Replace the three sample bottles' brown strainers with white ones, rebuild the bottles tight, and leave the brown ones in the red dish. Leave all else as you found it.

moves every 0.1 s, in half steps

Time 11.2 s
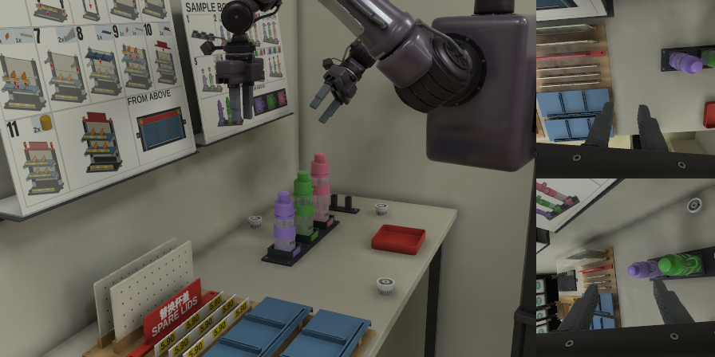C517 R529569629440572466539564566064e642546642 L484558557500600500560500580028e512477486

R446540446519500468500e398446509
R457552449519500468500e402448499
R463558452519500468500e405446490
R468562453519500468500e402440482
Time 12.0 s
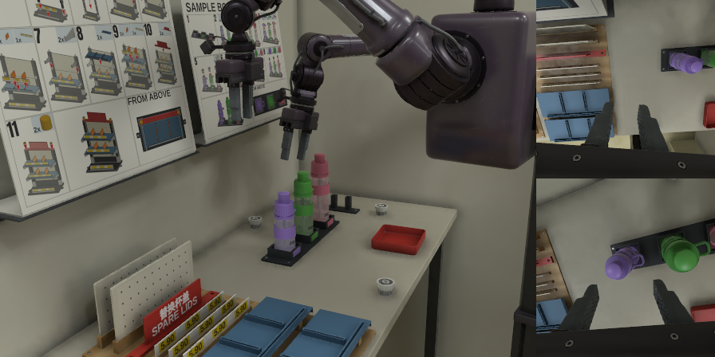C517 R512597608483598491560518578064e599522634 L484558557500600500560500580028e512476486

R475568451518500470500e387468404
R478554460513500477500e405482405
R485540469509500484500e431498421
R495520485505500491500
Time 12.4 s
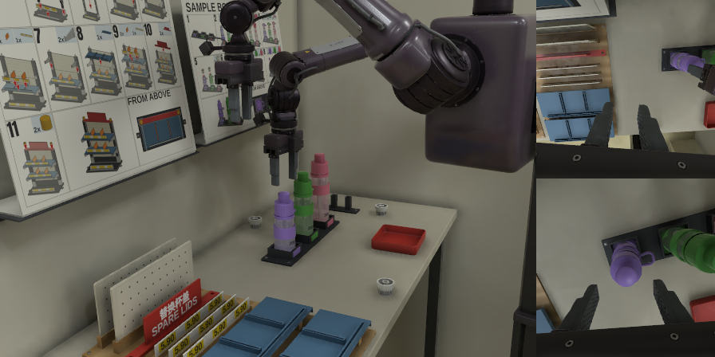C517 R507608600500600500561500579064e579517615 L484558556500600500560500580028e512477486

hold
hold
hold
hold
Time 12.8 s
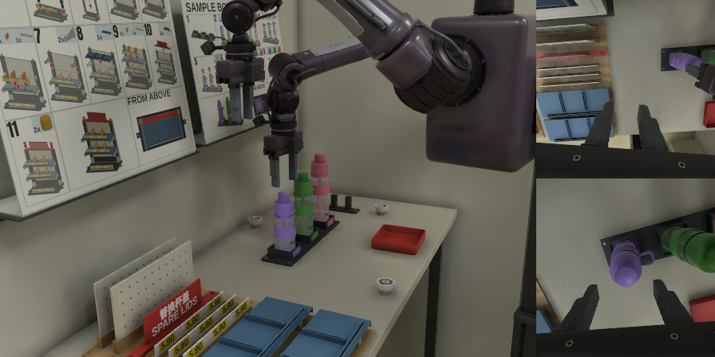C517 R508608600500600500561500579064e578518613 L484558557500600500560500580028e512477486

hold
L501498496
R507498498 L504498496
hold
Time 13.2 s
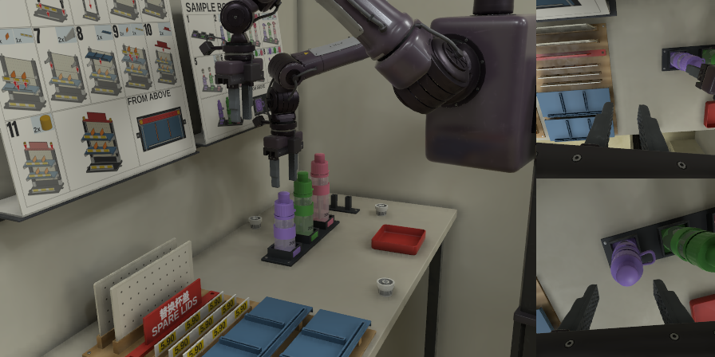C517 R508608600500600500561500579064e578518614 L484558556500600500560500580028e512477485

hold
hold
R502524504
R499552507
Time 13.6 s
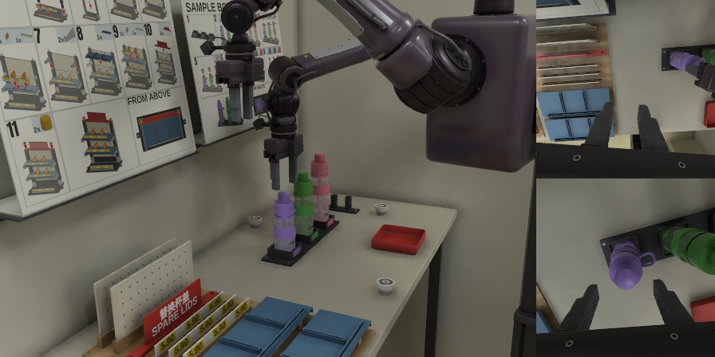C517 R508612600500600500561500579064e578519614 L484558556500600500560500580028e512477485

R499570504
R501572501
R503558500
R506540500
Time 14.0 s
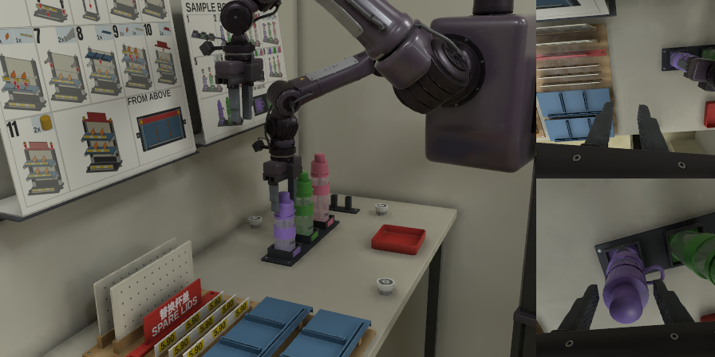C517 R507626601500600500561500579064e576528611 L484558556500600500560500580028e512477485

R506520500
hold
hold
hold
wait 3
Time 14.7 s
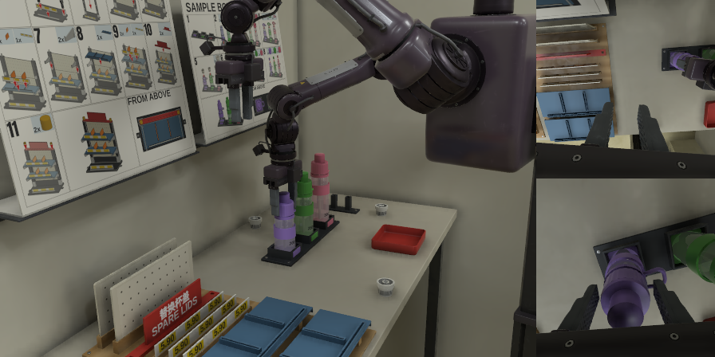C517 R507627601500600500561500579064e576530611 L484558556500600500560500580028e512477485

hold
R504498501500500500460
R504498501500500500460
R506498500500500500460
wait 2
R504498501500500500460
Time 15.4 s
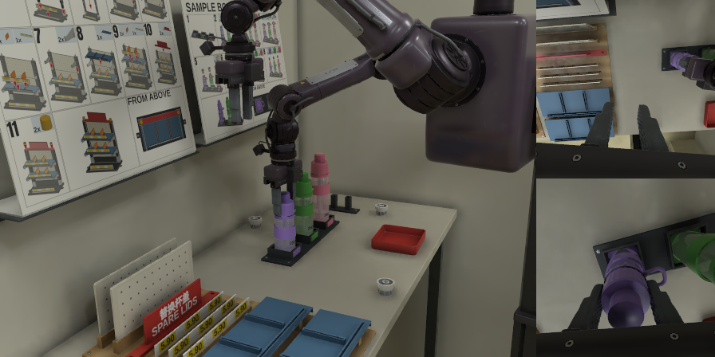C517 R507627601500600500561500579050e576530611 L484558556500600500560500580028e512477485

R504498501500500500490
R504498498500500500490
R504498498500476500490
R504498498500432500500e491484489
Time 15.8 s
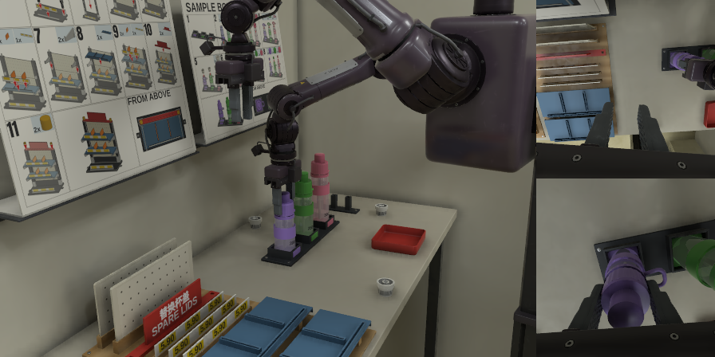C517 R507627601500600500556500583050e575529611 L484558556500600500560500580028e512477485

R504498501500402500500
R504498501500392500500
R504498501500394500500e491476486
R506498500500394500500e493482490
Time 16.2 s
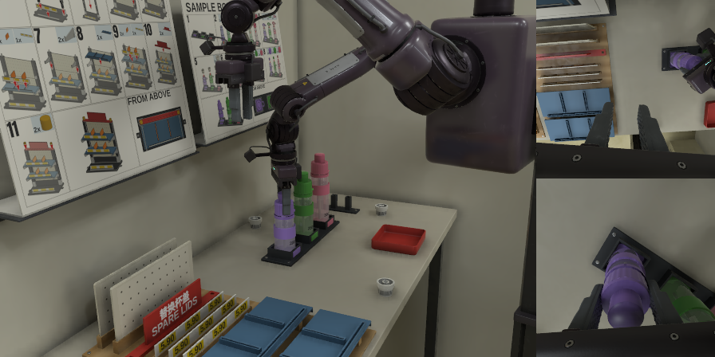C517 R507627601500600500472500596050e575523609 L484558556500600500560500580028e513477485

R506498500500394500500e496498493
R506498500500392500500e495504490
R504498501500392500500e496504493
R504498501500392500500e496504493
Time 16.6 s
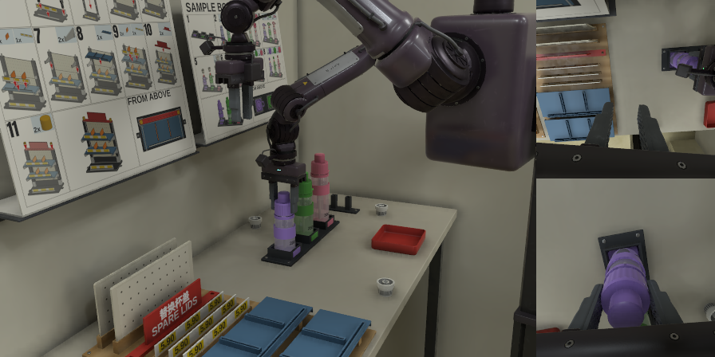C517 R507627601500600500411500545050e574522609 L484558556500600500560500580028e512476485

R506498500501394499500e496510496
R506498500501394499500
R504496501500394500500e496500493
R506496503500392500500e497508494
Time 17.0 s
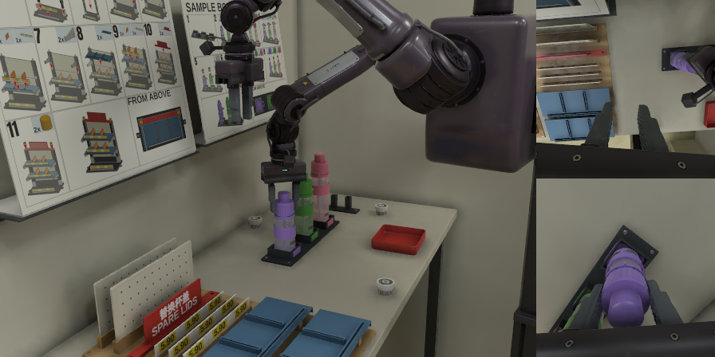C517 R507627601500600499406499467050e574522609 L484558556500600500560500580028e512477485

R504498501501394499500e493508493
R506498500503394500500e494504492
R506498500503392500500e496504496
R506496503500392500500e497504494
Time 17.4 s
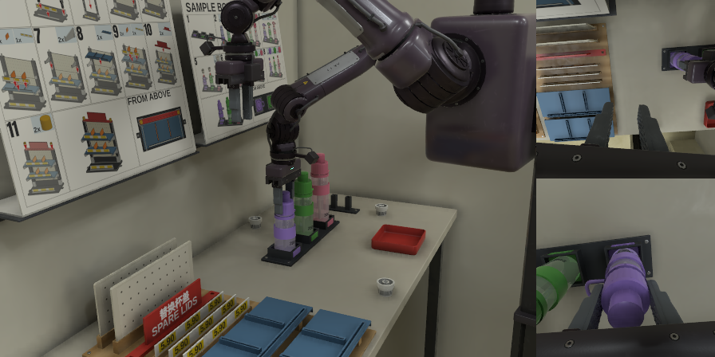C517 R507627601500600500459500409050e574522609 L484558556500600500560500580028e512477485

R506496503501394499500e494500492
R504498501503394500500e494502492
R504498501503392500500e494504492
R504496501503392500500e496506496
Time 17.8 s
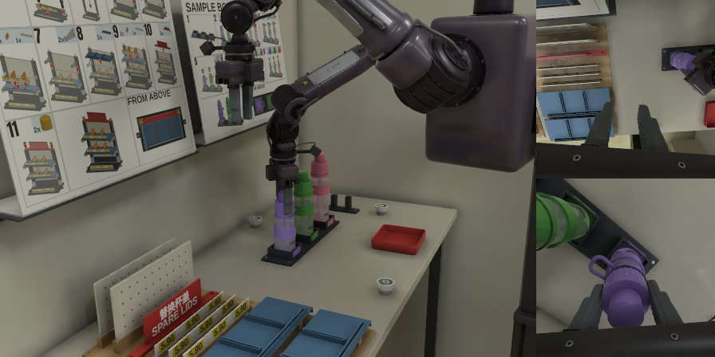C517 R507627601500600500539500408050e574521609 L484558556500600500560500580028e512477485

R504496501500394500500e496506493
R503498503500394500500e496504496
R504498501501392501500e496498493
R504496501501392501500e496498493
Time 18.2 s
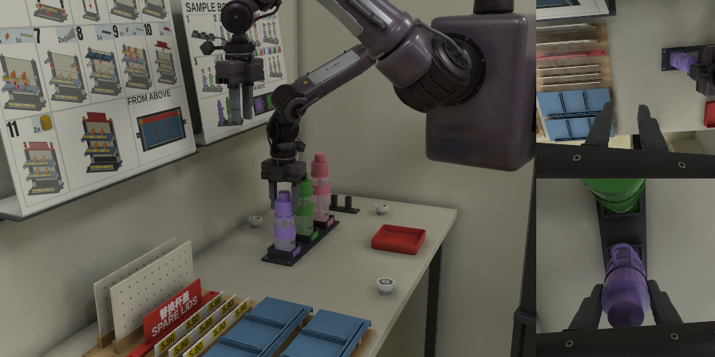C517 R507627601500600499589500455050e574521609 L484558556500600500560500580028e512476485

R503498500503392500500
R503498500503394500500
R504496501501418501500
R504498501500460500500
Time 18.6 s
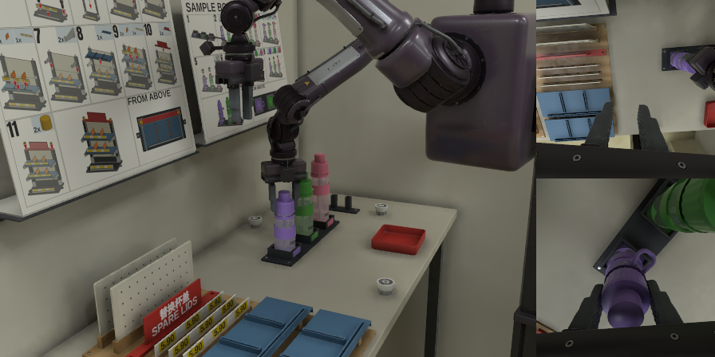C517 R507626601500600500595500530050e573517607 L484558556500600500560500580028e512476485

hold
hold
hold
R504498501501502501512
hold
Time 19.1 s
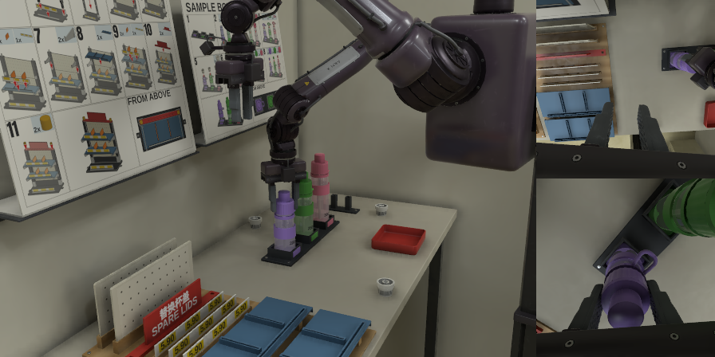C517 R507627601500600500595500532050e573517606 L484558556500600500560500580028e512476485

hold
R504498501500500500500
hold
R504498498
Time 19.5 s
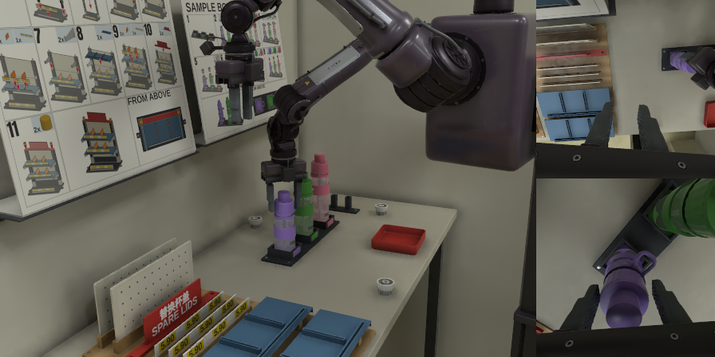C517 R507626601500600500595500531062e573517606 L484558556500600500560500580028e512476485

R504498498500524500500
R504498498500568500500
R503498500500600500500
R504500501500608500500 L504498501
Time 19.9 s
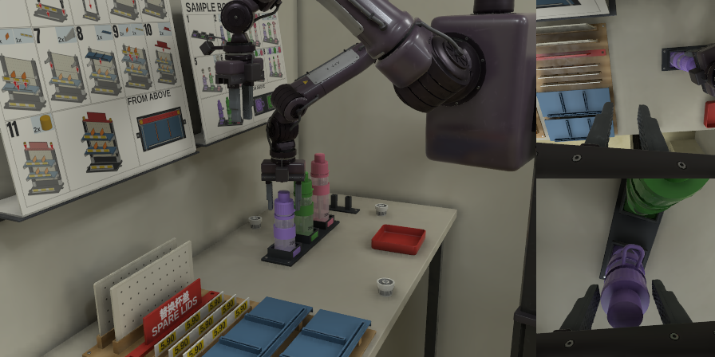C517 R507626601500600500597500477062e574520608 L484558556500600500560500580028e512476485

R504500501500608500500
R506498500500610500500
R504498498500610500500
R504498498501610501500
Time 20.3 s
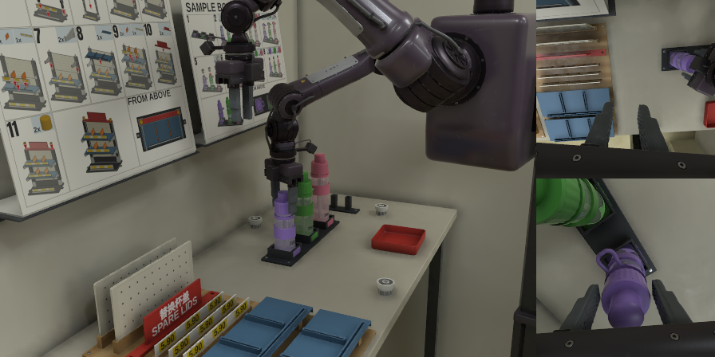C517 R507626601500600500557500418062e575527611 L484558556500600500560500580028e512476485

R504498501501608501500
R504498501500608500500
R506500500500610500500e501518496
R504500498500610500500e497504492
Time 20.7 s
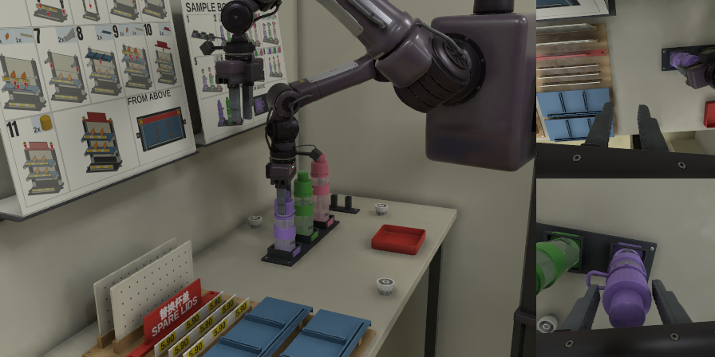C517 R507627601500600500468500405062e576532612 L484558556500600500560500580028e512476485

R503498500499608501500e496500496
R503496500499608501500
R506498500500610500500e494504495
R506500500500610500500e491494492
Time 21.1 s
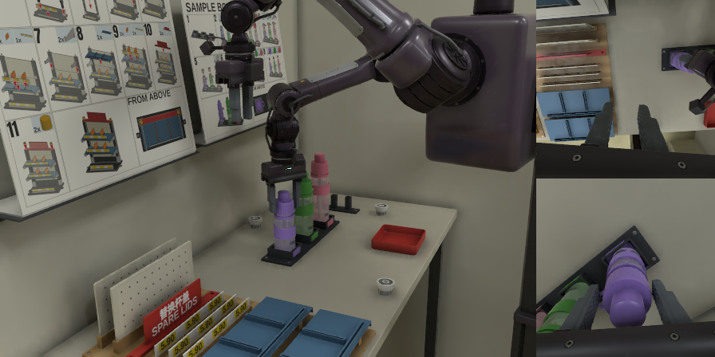C517 R507626601500600500408500460062e576532612 L484558556500600500560500580028e512476485

R503498500500610500500e494500492
R504498498500610500500e496506493
R504498498500584500500
R506498500500540500500e497504494
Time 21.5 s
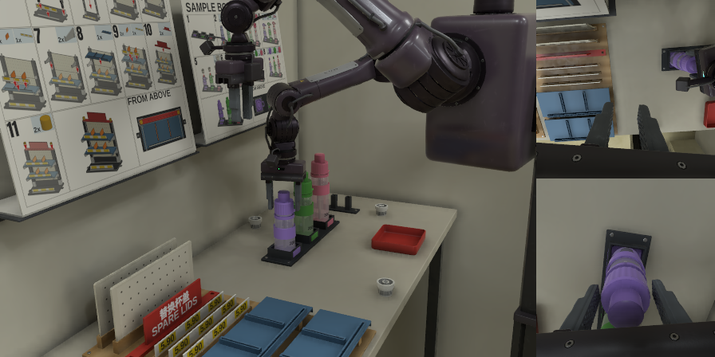C517 R507626601500600500403500524062e576532612 L484558556500600500560500580028e512476485

hold
hold
R503498500
hold
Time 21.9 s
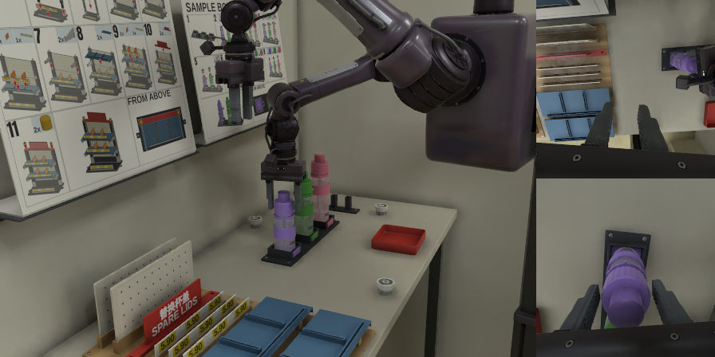C517 R507626601500600500404500529062e576532612 L484558556500600500560500580028e512476485

hold
R506500500500500500460
R506498500500500500460
R504498501500500500460
R503498500500500500460
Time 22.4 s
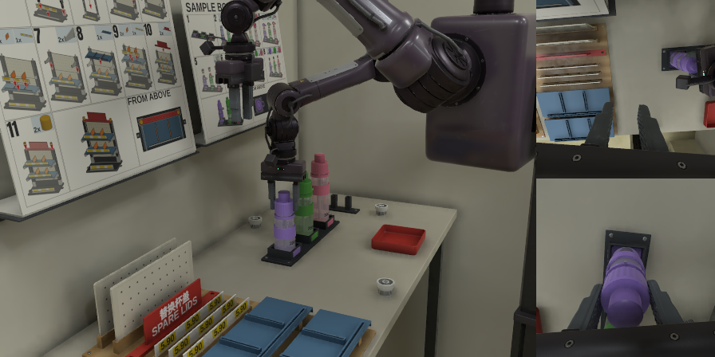C517 R507626601500600500404500529050e576532612 L484558556500600500560500580028e512476485

R504498498500500500490
R504498498501500501490
R504498501501476501490
R504498501500432500500
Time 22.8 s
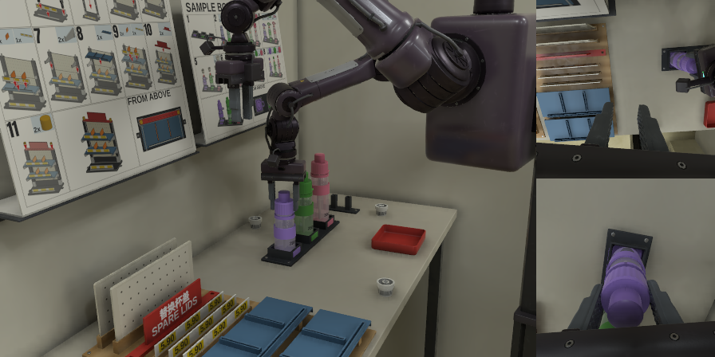C517 R507626601500600500401500514050e576531612 L484558556500600500560500580028e512476485

R503498500500402500500
R504498498500392500500e490472488
R506498500500392500500 Le500502511
R506498500500392500500
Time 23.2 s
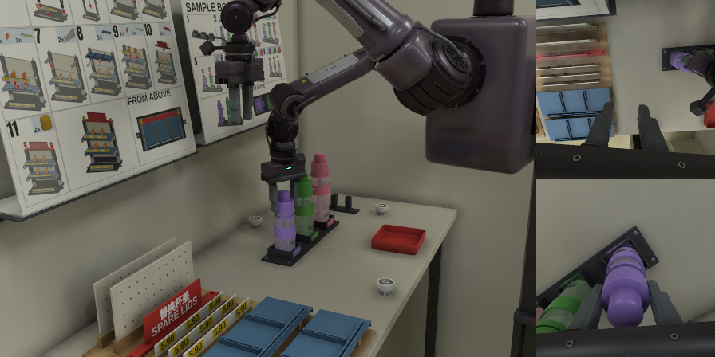C517 R507626601500600500421500438050e575525610 L484557556500600500560500580028e513477485

R506498500500392500500
R506498500500392500500e494492489
R506498500500392500500e496500493
R506498500500392500500e496500493
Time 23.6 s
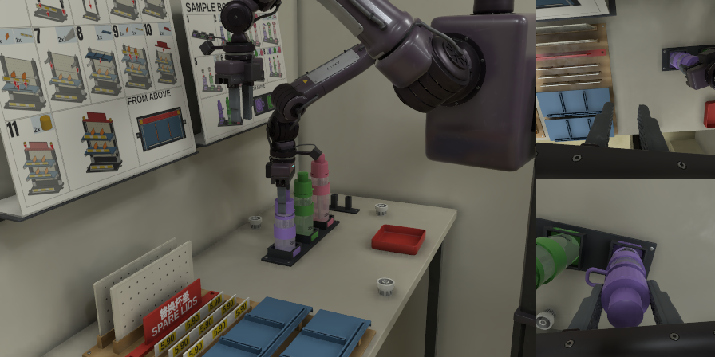C517 R507626601499600500492500400050e574521609 L484558556500600500560500580028e512476485

R506498500500390500500e497508494
R506498500501392499500e496504493
R506498503501392499500e494504492
R506498503501392499500e496508496
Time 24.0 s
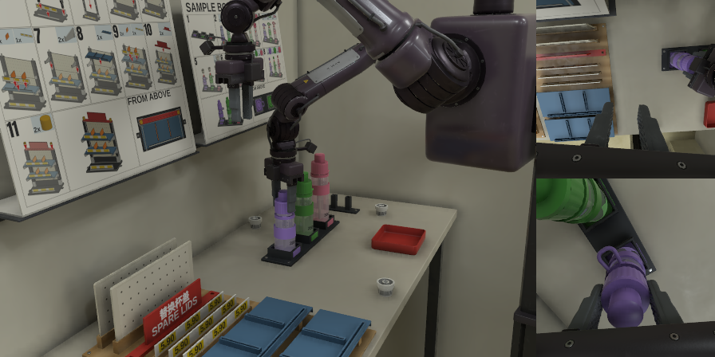C517 R507626601499600500568500427050e575520609 L484557556500600500560500580028e512476485

R506498503501392499500e496508496
R504498501501392499500
R504498501501392499500
R504498501503390500500
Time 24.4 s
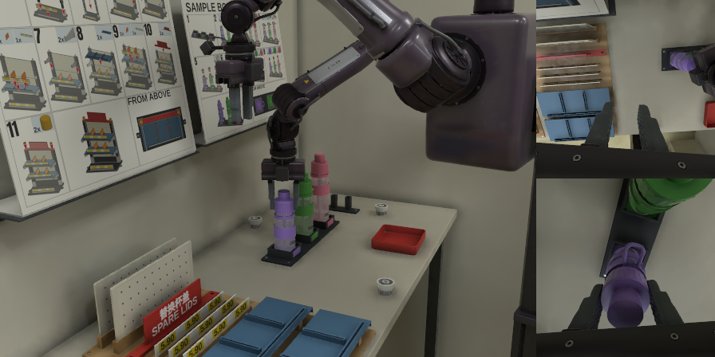C517 R507626601499600499600501500050e574518608 L484558556500600500560500580028e512476485

R506498503503414500500
R506498503501460499500
hold
hold
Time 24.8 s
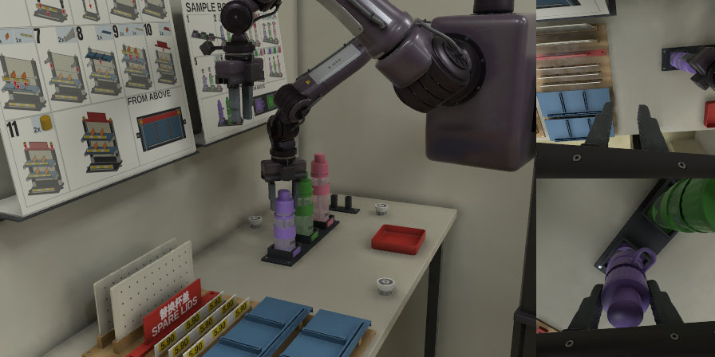C517 R507626601500600499596501528050e573515606 L484558556500600500560500580028e512476485

hold
R504498501501500499511
hold
hold
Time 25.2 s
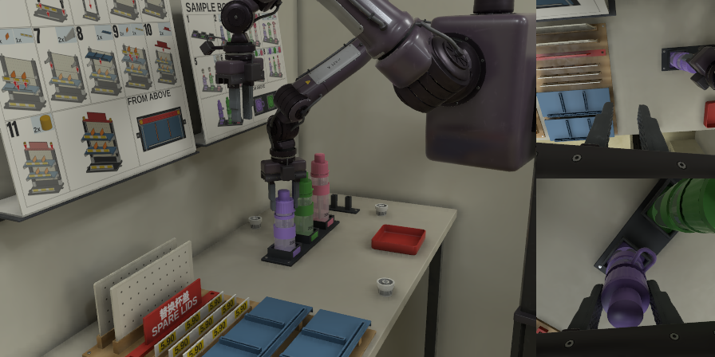C517 R507626601500600499596500528052e573515606 L484558556500600500560500580028e512476485

hold
hold
hold
R504498498501526501500
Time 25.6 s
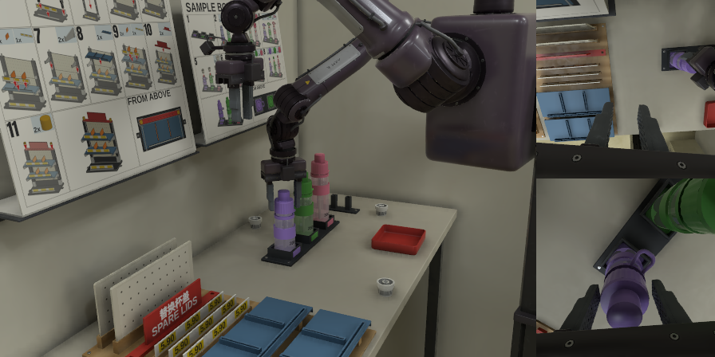C517 R507626601500600500597500526061e573515605 L484558556500600500560500580028e512476485

R503498500501570501500
R504500501499598501500
R504500501499608501500
R504498501500610500500
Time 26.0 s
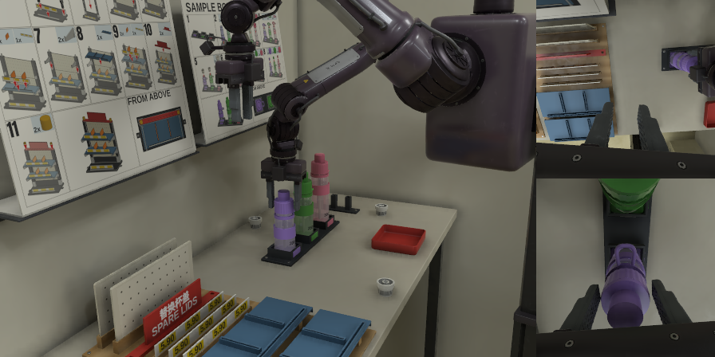C517 R507626601500600500589500454061e574520609 L484558556500600500560500580028e512476485

R504498498500610500500
R504500498500608500500
R506500500500610500500
R504498501500610500500
